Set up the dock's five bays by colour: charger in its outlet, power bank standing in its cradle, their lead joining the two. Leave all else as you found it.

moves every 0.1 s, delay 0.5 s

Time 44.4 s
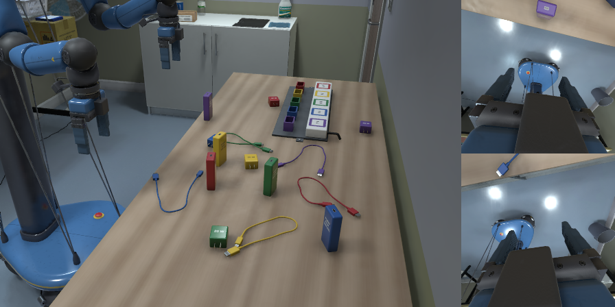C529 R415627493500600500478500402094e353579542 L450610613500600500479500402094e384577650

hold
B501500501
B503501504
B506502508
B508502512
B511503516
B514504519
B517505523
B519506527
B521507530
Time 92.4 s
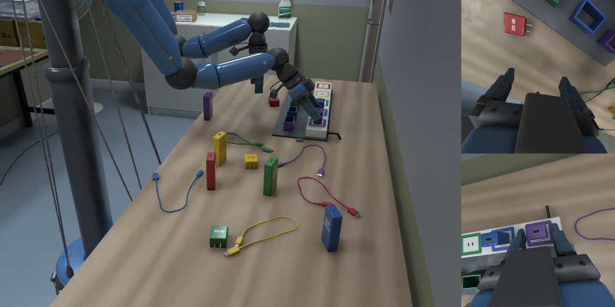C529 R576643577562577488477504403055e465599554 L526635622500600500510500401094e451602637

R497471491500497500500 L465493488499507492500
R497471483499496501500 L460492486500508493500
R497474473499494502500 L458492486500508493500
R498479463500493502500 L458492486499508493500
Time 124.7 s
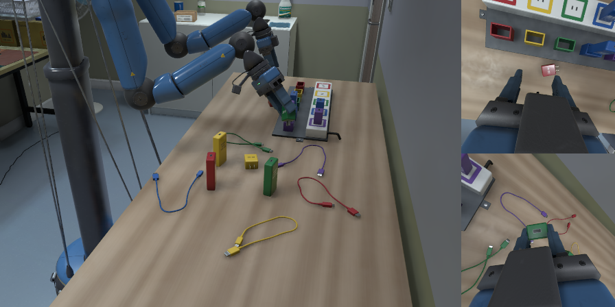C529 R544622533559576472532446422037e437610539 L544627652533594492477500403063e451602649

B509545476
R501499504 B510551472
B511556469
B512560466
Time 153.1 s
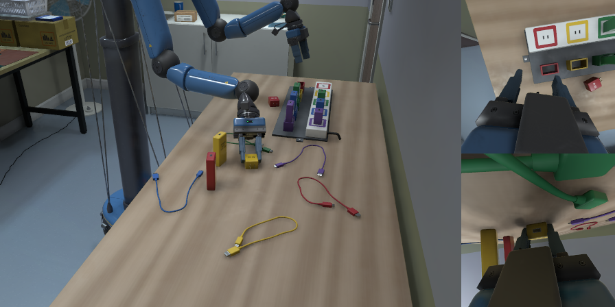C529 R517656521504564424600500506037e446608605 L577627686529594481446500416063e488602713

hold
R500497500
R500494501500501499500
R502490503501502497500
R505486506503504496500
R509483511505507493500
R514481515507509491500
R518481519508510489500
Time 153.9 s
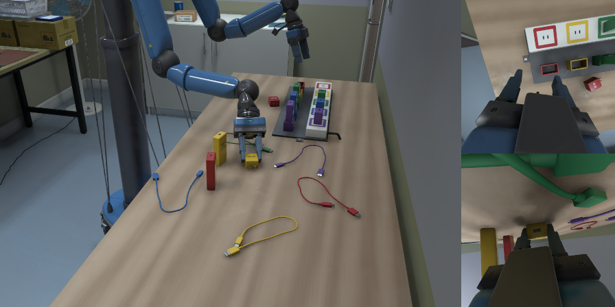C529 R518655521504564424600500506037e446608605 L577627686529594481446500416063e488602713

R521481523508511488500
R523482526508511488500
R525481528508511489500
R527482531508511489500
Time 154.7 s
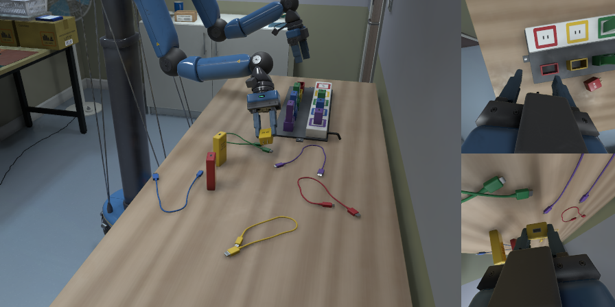C529 R530641535506576435595475479037e453606605 L577627686529594481446500416063e488602713

R528484537509511488500
R528485539508511489500
R527486540509510489500
R526487540509510488500
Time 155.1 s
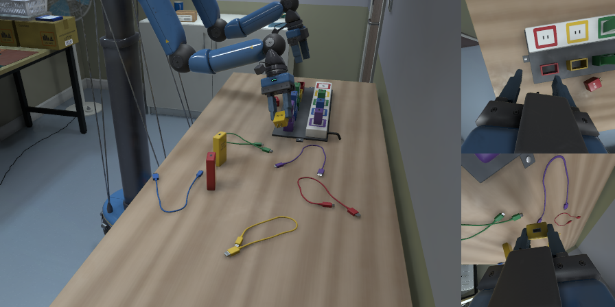C529 R543633550510582444584463460037e461603605 L577627686529594481446500416063e488602713

R525488541509510488500
R523489542509510488500
R523490543509511488500
R522492544510511489500
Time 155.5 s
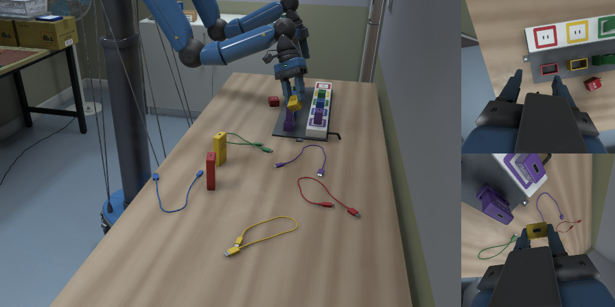C529 R555626567517587453568455442037e469599608 L577627686529594481446500416063e488602713

R521494543510510489500
R519496543510510489500
R518498543510510489500
R519501543509510489500
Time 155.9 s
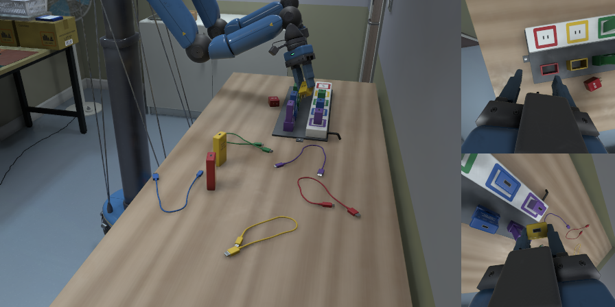C529 R567621588527589463547454424037e476595614 L577627686529594481446500416063e488602713

R518505543510510489500
R517508541510510489500
R516510540510511489500
R515513538511511489500
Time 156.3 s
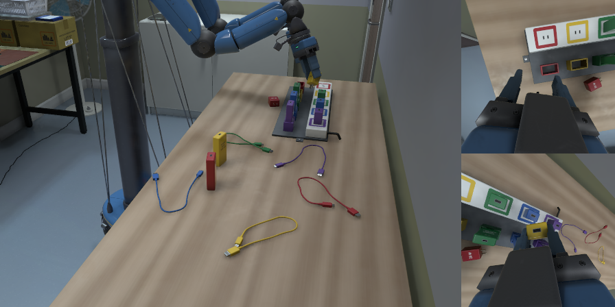C529 R576619608537588471526460412037e479593620 L577627686529594481446500416063e488602713

R514515535511510490500
R513518532511510490500
R512520529510510489500
R509519523509509490500
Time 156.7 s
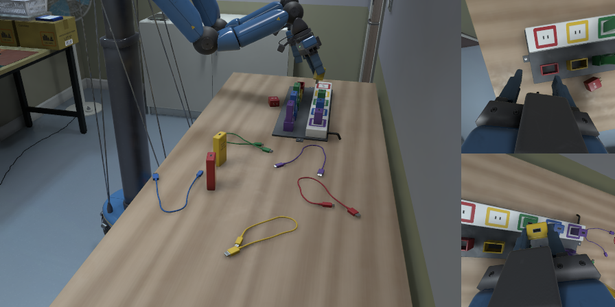C529 R584622626547585477505472404037e480592626 L577627686529594481446500416063e488602713

R506517516508507492500
R504513510506505495500
R502507505504504497500
R501502502
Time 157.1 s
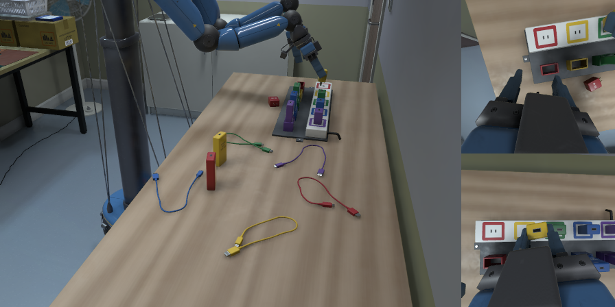C529 R590630641557580483486488402037e480592631 L577627686529594481446500416063e488602713

hold
hold
R500502500
R500505500
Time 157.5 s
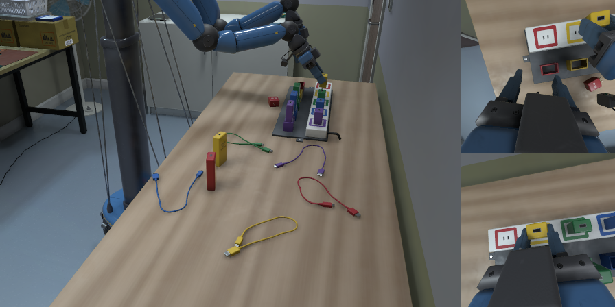C529 R592636646562577485477499403037e479592633 L577627686529594481446500416063e488602713

R500506500
R499507500
R499507500500500499500
R500507500
R500507500
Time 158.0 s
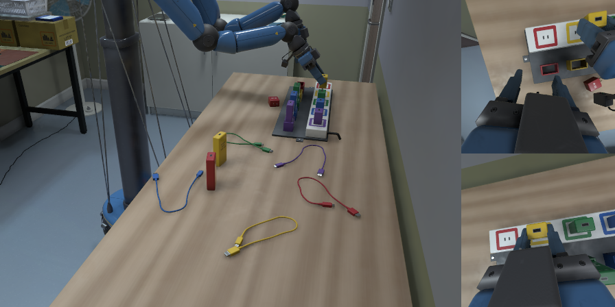C529 R592637646562577485477500403037e479592633 L577627686529594481446500416063e488602713

R500508500
R500511500501500501500
R501512500501500502500
R501514500
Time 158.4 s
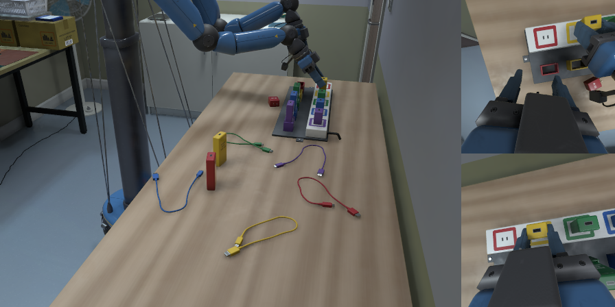C529 R592640646563576485477500403037e479592633 L577627686529594481446500416063e488602713

R502515499500500502500
R502517499500500503500
R503520499
R503521499
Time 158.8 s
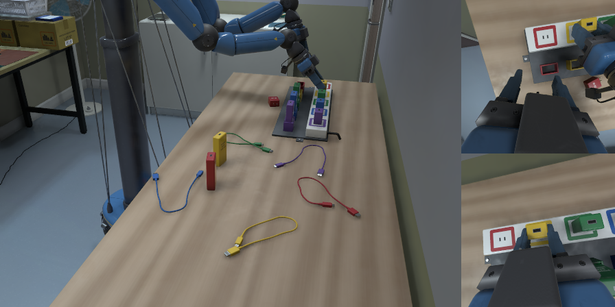C529 R592643646563576485476500403037e479591633 L577627686529594481446500416063e488602713

hold
R503521499501500503500
hold
hold
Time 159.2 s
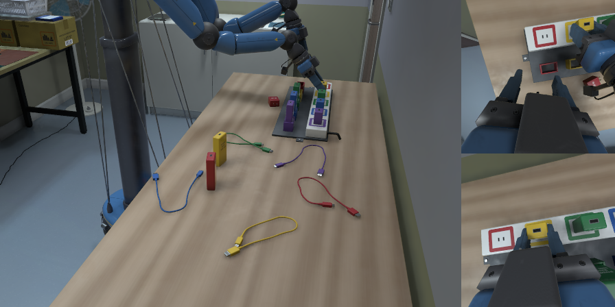C529 R592644646563576485476500403037e481590633 L576626686529594481446500416063e488602713

R503523499
R503524499501500504500
R504525499
R504526499
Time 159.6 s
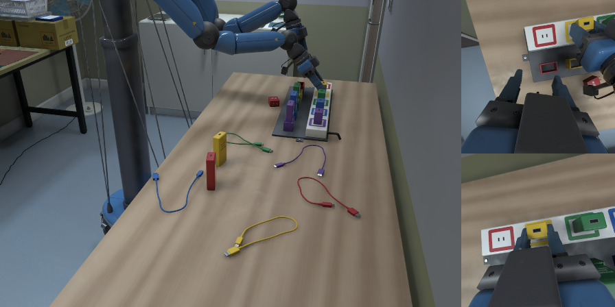C529 R592644646563577485476500403037e481590633 L576626686529594481446500416063e488602713

hold
hold
hold
hold
hold
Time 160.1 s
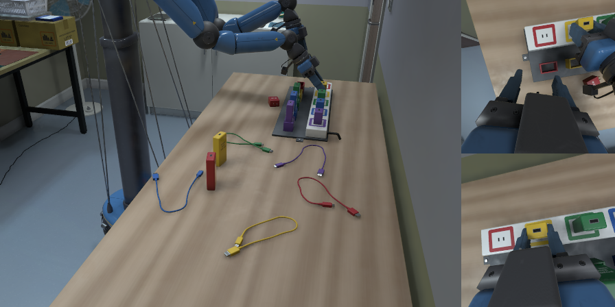C529 R592644646563577485476500403037e481590633 L575626686530594481446500416063e488602713

R504528499
R504529499
R504531499
R505531499501500505500
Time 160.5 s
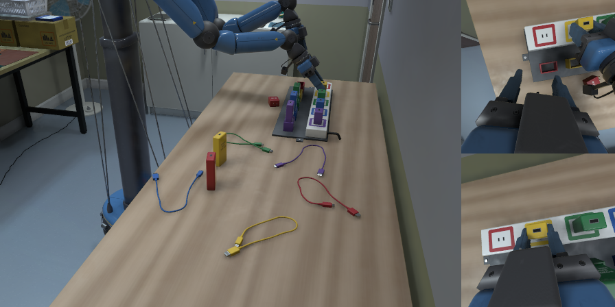C529 R592644646563577485476500403037e481590633 L575626686530594481446500416063e488602713

hold
hold
hold
R504532499
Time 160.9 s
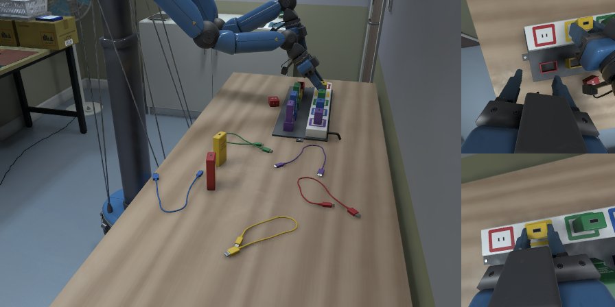C529 R592644646563576485476500403037e481590633 L575626686530594481446500416063e488602713

hold
hold
R504527499501500504500
R503522499
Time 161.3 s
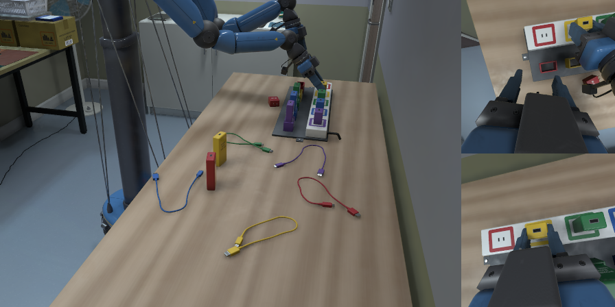C529 R592644646563576485476500403037e482589633 L575626686530594481446500416063e488602713

R502515500500500503500
R501507500500500501500
R500502501
R500498501500499500500
R500497501
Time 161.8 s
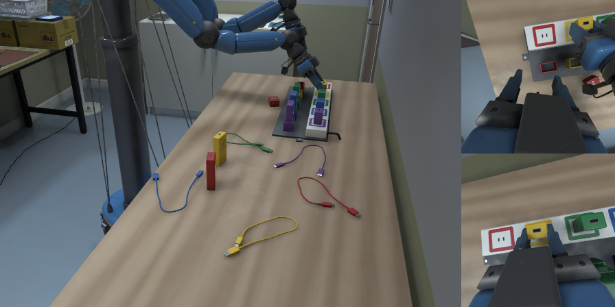C529 R592644646563576485476500403037e481590633 L575626686530594481446500416063e488602713

R500497501500500500500
hold
hold
R499498501
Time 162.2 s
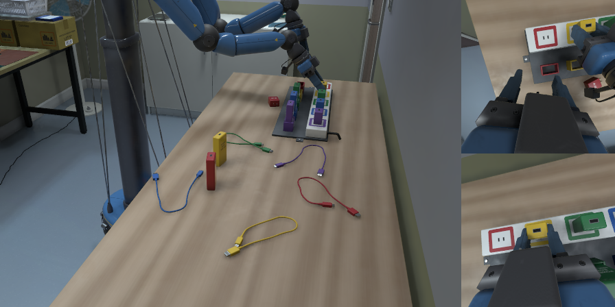C529 R592644646563577485476500403037e479592633 L577627686529594481446500416063e488602713

R499499501500500499518
R499500501
hold
hold
hold
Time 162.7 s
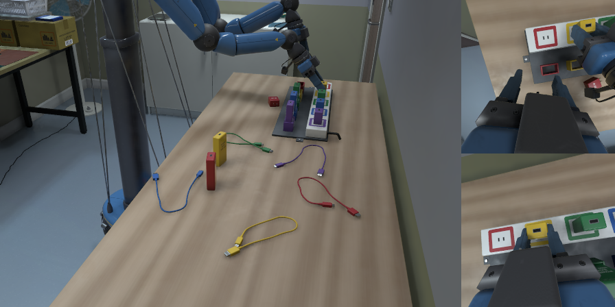C529 R592644646562577485476500403037e479592633 L577627686529594481446500416063e488602713

hold
R500500499
R499496499 L499501500499498501500
R498491500 L497501500498496502500
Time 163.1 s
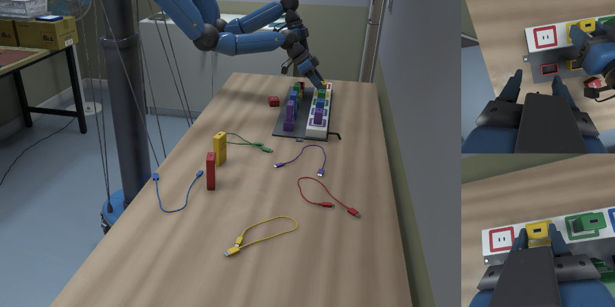C529 R592643647563576484476500403055e479592633 L577627686529594481446500416063e488602713

R496483499 L496502499497494504500
R494476497500500501517 L495504498496491507500
R490474490501501502500 L493505498495488508500
R484476482501501502500 L492505498495486509500
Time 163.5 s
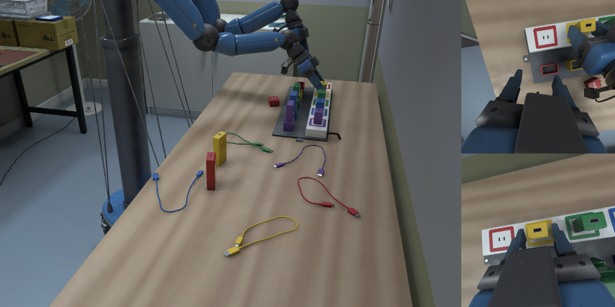C529 R592643646563576485476500403055e479592633 L577627686529594481446500416063e488602713

R477480473501502503500 L492506498494485510500
R472486465501503504500 L492505498494485509500
R469492460501502504500 L491505498494486509500
R468495459501502504500 L492506497494486510500
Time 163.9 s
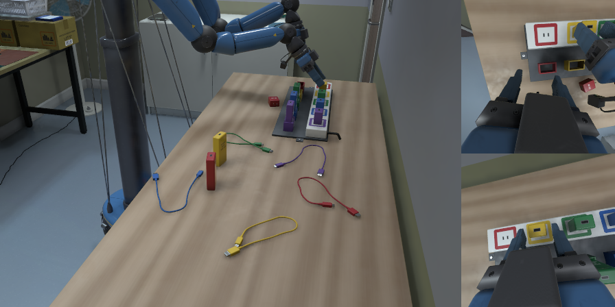C529 R590635645562577485476500403058e476594631 L575629685524595479456491410063e488602713

R468497458501502504500 L493506497494486510500
R468499458501502504500 L492505497494486509500
R468499458501503503500 L492505497494485509500
R468499458501503503500 L492505498494485510500
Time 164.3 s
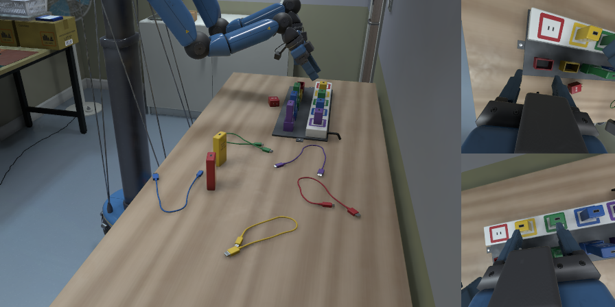C529 R580627632558580484473501404072e468600625 L572631684515596475480478405063e489602714

R468499458501502503500 L492504498494486510500
R468499459501502503500 L493504497494486509500
R468499459501503503500 L493505497494486509500
R468500458500503504500 L493505497494486510500
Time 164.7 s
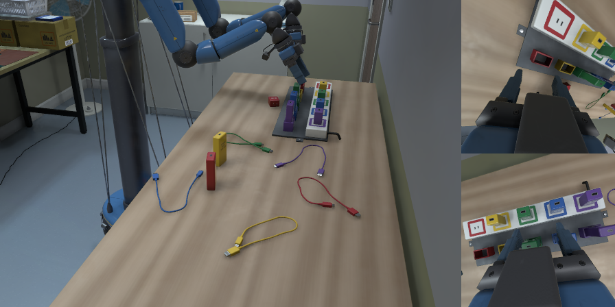C529 R565625614553583485471501404072e458605618 L568634683508595468505468405063e489602715

R468500459500502503500 L493505497494486510500
R468499459501502503500 L493505497494486510500
R467499459501503503500 L493504497494486509500
R468500459500503503500 L493504497494486509500
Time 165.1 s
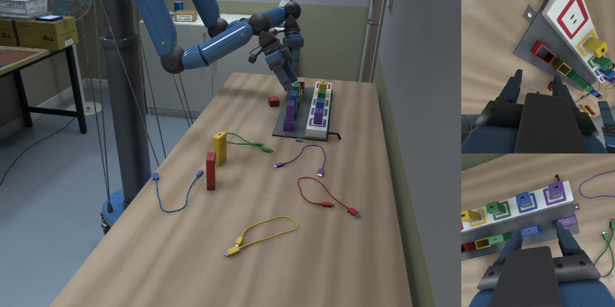C529 R551625595549586485467502406072e449608613 L565636682502592461531462413063e487603716

R468500459500502503500 L493504497494485510500
R467500460501502503500 L494504497494486510500
R467500460501503503500 L494504497494486510500
R467501459500503503500 L494504497495486510500
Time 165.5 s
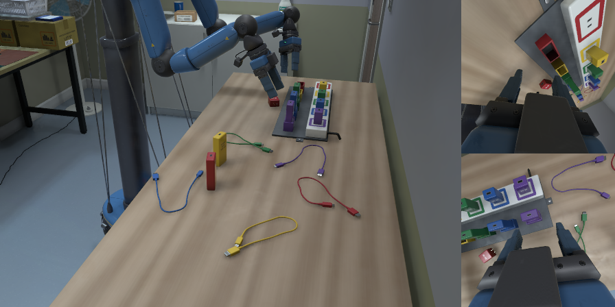C529 R537624577545588484464501407072e443609610 L562638680497588452555461426063e485604718

R468501459500502503500 L494504497495486509500
R467502460501502503500 L494504498494486509500
R467504460501503503500 L494504497494486510500
R468506461501503503500 L494504497494486510500
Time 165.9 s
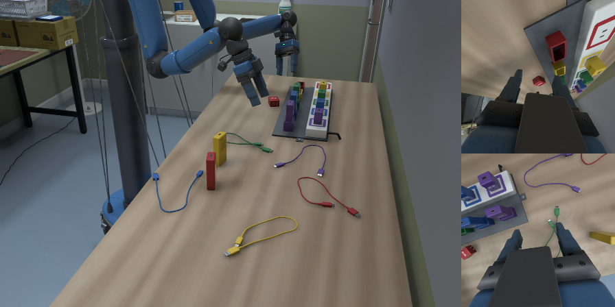C529 R522624559541590484461501408072e440609607 L559640679496582443575465444063e482605719

R472507465501503503500 L495504498494486510500
R476508471501503503500 L494504498494486510500
R483507480500502503500 L494504497494486509500
R489505488500501502500 L495504498494486509500
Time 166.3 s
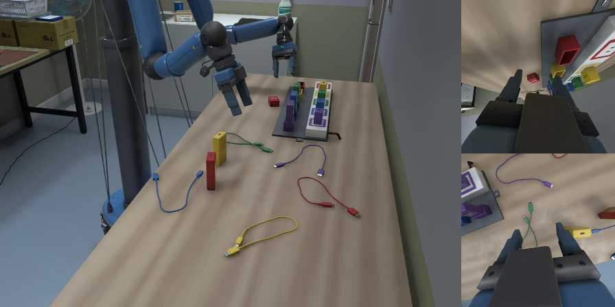C529 R508625541536592484458501409072e439608601 L557642678498577436590473465063e478606720

R495502495 L496504498495487509500
R499501499 L496503498496489508500
L497502499497493505500
L499501500498496503500
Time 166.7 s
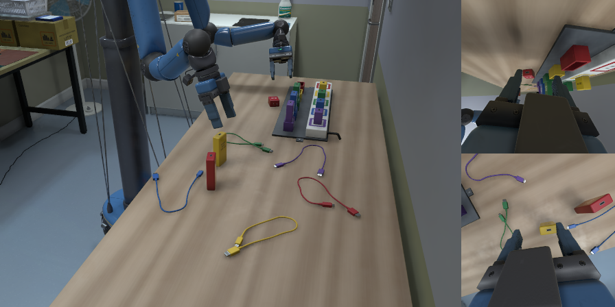C529 R497628527532593484455501411072e439608597 L554643677501571430598484485063e474608721

L499500500499498501500
L500500500500499500500
hold
hold
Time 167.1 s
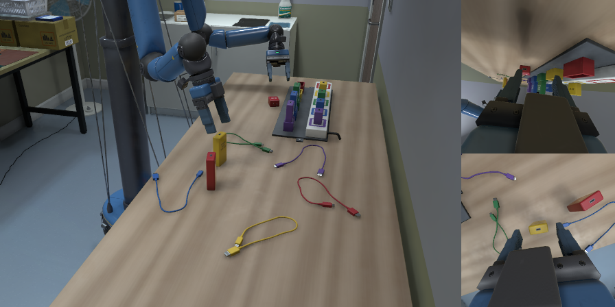C529 R494630524531594484454500411072e438607596 L552645675506565425600498506063e468609721

hold
hold
hold
L500499501
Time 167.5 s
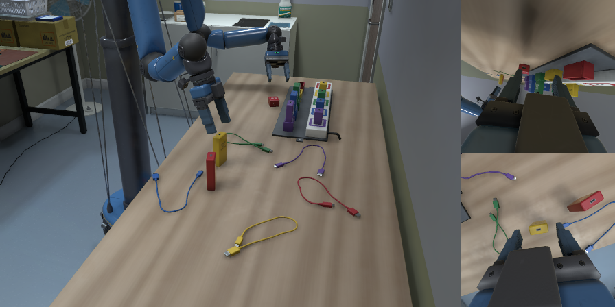C529 R494630524531594484454500411072e438607596 L552646675507565424600500509063e468609721

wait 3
R500504500
R500509500
R500514500500499500500
R500517501
R499518501
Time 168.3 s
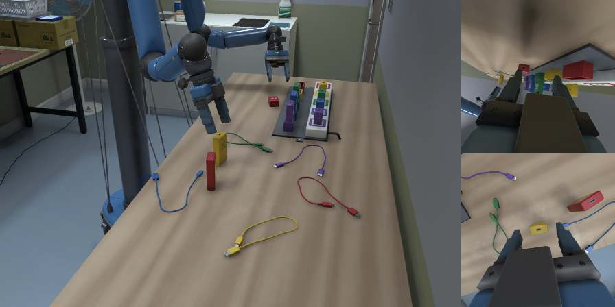C529 R494630524531594484454500411072e438607596 L552645676507565424600500509063e468609721

R499517500
R500512500
R500506500
hold
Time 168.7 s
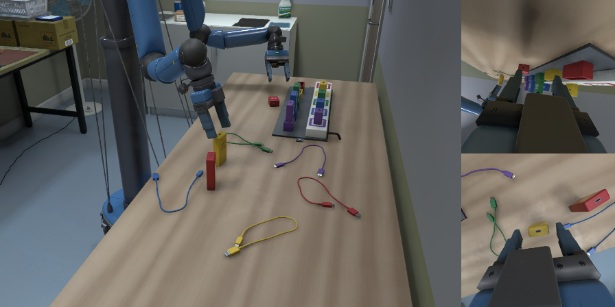C529 R494636524531594485455500411072e437608597 L552645676507565424600500509063e468609721

hold
R500500500500500500460
R500500500500500500460
R500499500500500500460
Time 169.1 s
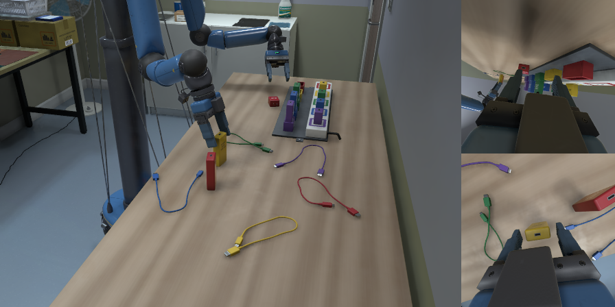C529 R494641524531594485455500411072e436608599 L552645676507565424600500509063e468609721

R500499500
R500500500500500500460
R500500500500500500460
R500500500500500500490
R500500500500500500490
R500500500500500500490
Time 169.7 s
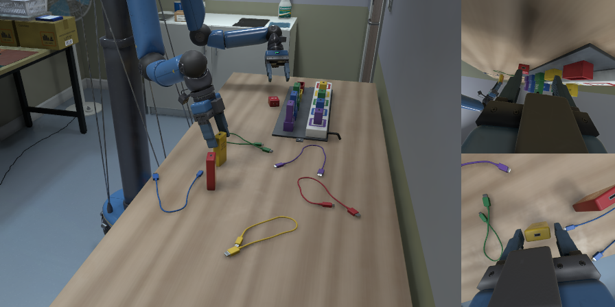C529 R494641524531594485455500411058e436608599 L552645676507565424600500509063e468609721

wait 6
R500501500
hold
hold
R501498500 L500500500
R502494501
R508486504498499499500
R515480509497499498500
R524477515496499496500
R532476520495498495500
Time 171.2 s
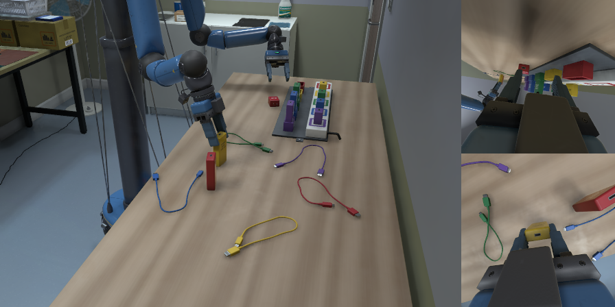C529 R494641524531594484455500411045e436608599 L552645676507565424600500509063e468609721

R538477524495498496500
R541480526495498496500
R542482527496497495500
R542483528496497495500
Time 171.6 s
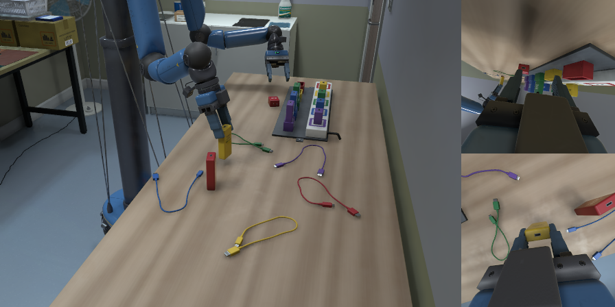C529 R499635527533593482455498411045e437608599 L552645676507565424600500509063e468609721

R541484530496498496500
R540485531497498496500
R539486533497497496500
R538488534498497497500
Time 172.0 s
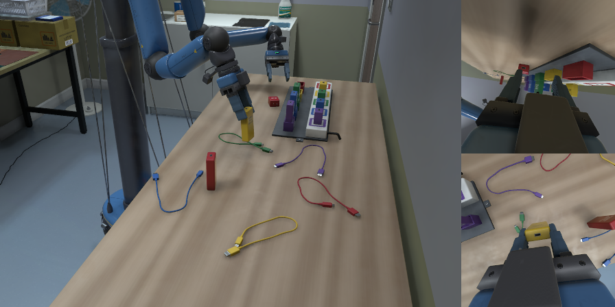C529 R519624539540588475458494409045e442608602 L552645676507565424600500509063e468609721

R536489536498498497500
R535489538498498497500
R532491540499497498500
R530492542500497498500
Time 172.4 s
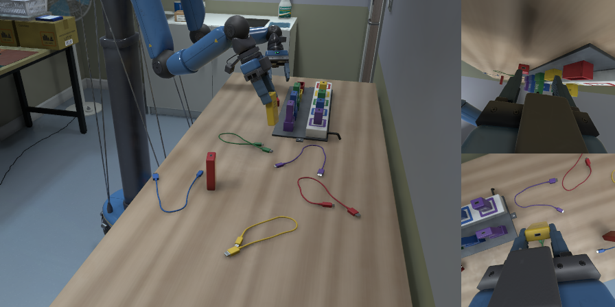C529 R537618553546584472461491408045e449607604 L552645676507565424600500509063e468609721

R528494544501497498500
R526496545501497499500
R523498547501496500500
R521499549502496501500
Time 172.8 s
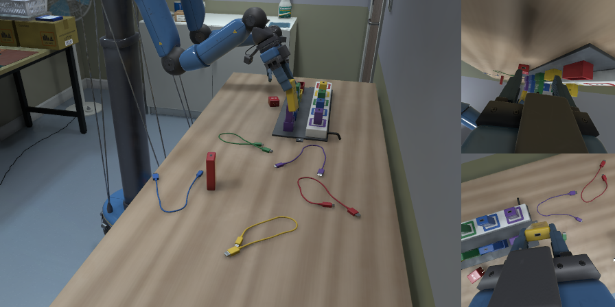C529 R552613570550582472464490407045e456605607 L552645676507565424600500509063e468609721

R518500549502497501500
R516502550502498501500
R514505551503497502500
R511507551503497503500
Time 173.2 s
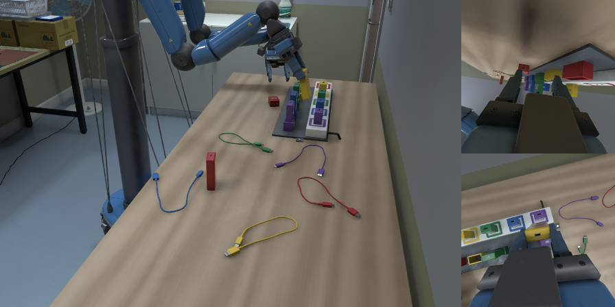C529 R564612590552581475468491406045e464602613 L552645676507565424600500509063e468609721

R508510551504498503500
R505512551504498504500
R500516549504498506500
R495519547504498507500
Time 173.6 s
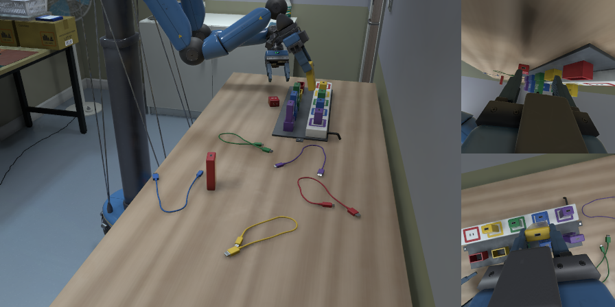C529 R572613613551584480472494404045e470599620 L552645676507565424600500509063e468609721

R491521541504498508500
R490519533504499508500
R491515523504500507500
R493510513502500505500
